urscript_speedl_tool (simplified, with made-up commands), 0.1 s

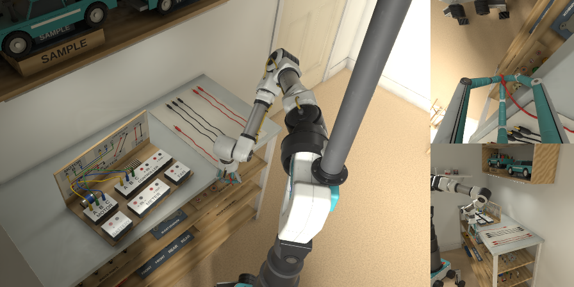R 130 1350 1038, 16 96 21, -70 -4 71, 7, tips 0 -8 199, 9 5 199, -9 6 199. Base. Camera 2107, 3 73 68, 100 -4 0

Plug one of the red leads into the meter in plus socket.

speedl(in_tool([-0.049, -0.018, -0.150, 0.42, -0.17, -0.02]), a=5)
rq_move(255)
set_thumb([0.000, 0.000, 0.000])
set_index([0.000, 0.000, 0.000])
set_middle([0.000, 0.000, 0.000])
set_base([0.000, 0.000, 0.00])
